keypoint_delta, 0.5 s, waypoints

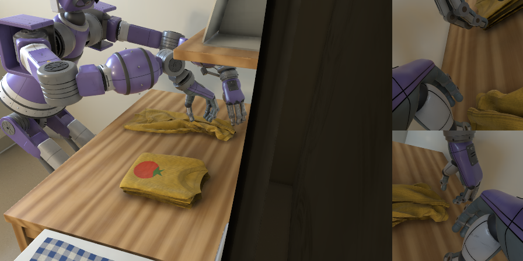R 26 470 932, 0 100 0, 92 0 39, 34, tips 15 22 124, 21 71 126, 4 71 125, -13 72 122. L 147 521 1026, 16 99 3, -17 0 99, 34, tips 15 -22 124, 21 -71 126, 4 -71 125, -13 -72 121. Base. Camera 592, 2 49 87, 100 -3 0

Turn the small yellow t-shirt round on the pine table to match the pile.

R500500500504500502496500498t500500500i500500500m500499500r500500500 L497539496507499497502498496t500500500i500500500m500500501r500500500 B500500500
